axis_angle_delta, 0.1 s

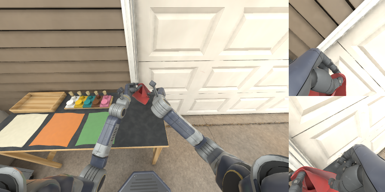R 571 -68 236, 65 50 -58, 61 -80 0, 15, tips 15 26 124, 15 67 126, 6 43 75, -10 40 66, -22 39 60. L 614 8 262, 53 -84 -9, -84 -54 0, 0, tips 14 -39 124, 16 -53 125, 7 -45 63, -10 -43 56, -22 -42 51. Base. Camera 114 -3 672, 70 -3 -72, -4 -100 0

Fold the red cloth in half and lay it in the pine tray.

right position: 0.9 0.8 -0.9; rotation: 0.22 -0.91 0.36 0.1; gripper: 1.4; thumb: 0.0 0.1 0.0; index: -0.1 0.0 -0.1; middle: 0.0 0.0 0.0; ring: 0.0 0.0 0.0; little: 0.0 0.0 0.0
left position: 0.0 0.0 0.0; thumb: 0.2 -1.1 -0.4; index: 0.2 1.0 -0.3; middle: 0.0 0.1 0.0; ring: 0.0 0.1 0.0; little: 0.0 0.0 0.0
base: 0.0 0.0 0.0
